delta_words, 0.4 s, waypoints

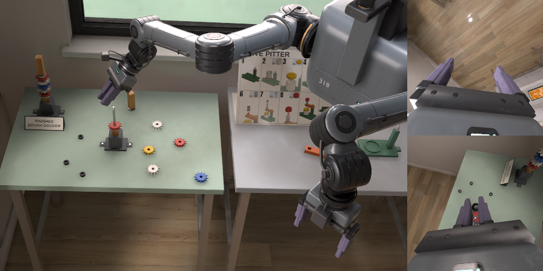R -237 1176 1281, -57 76 -29, -45 0 89, 17. L 307 929 632, 0 100 0, 72 0 -69, 94. Base. Camera 1390, 5 72 70, 100 -7 0

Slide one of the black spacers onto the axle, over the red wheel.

R right 25 down 11 tipaway 0 close 6 B500500500
